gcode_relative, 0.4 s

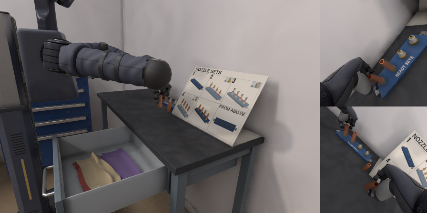R 516 -154 892, 0 0 -100, 99 10 0, 9, tips 15 29 124, 15 60 126, 7 45 63, -10 42 56, -22 42 51. L 699 117 859, 16 10 -98, -95 30 -12, 9, tips 15 -30 124, 15 -62 125, 7 -45 63, -10 -43 56, -22 -42 51. Base. Camera 4 -938 1147, 52 80 -30, 84 -54 3

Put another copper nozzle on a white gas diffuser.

T1 G91 G1 X0.0 Y0.0 Z0.0 A0.0 B0.0 C0.0 S0.0
T2 G91 G1 X-0.2 Y0.0 Z2.3 A0.0 B0.0 C0.0 S12.3
T2 M100 (thumb) -1.4 15.5 3.8
T2 M100 (index) -1.7 -15.9 4.1
